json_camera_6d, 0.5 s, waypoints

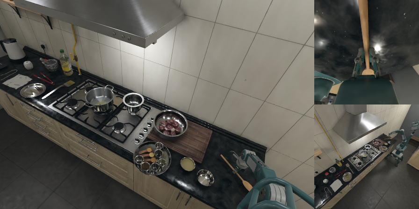R 542 462 1211, -9 72 69, 88 -27 39, 10. Base. Camera 2038, 9 -72 -69
{"arm": {"position": [0.542, 0.462, 1.211], "rotation": [-0.469, -0.642, 0.607, 0.879, -0.271, 0.393], "gripper": 0.010}, "base": [0.000, 0.000, 0.000]}

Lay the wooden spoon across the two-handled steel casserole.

{"arm": {"position": [0.571, 0.359, 1.094], "rotation": [-0.635, -0.575, 0.516, 0.768, -0.396, 0.504], "gripper": 0.000}, "base": [0.000, 0.000, 0.000]}
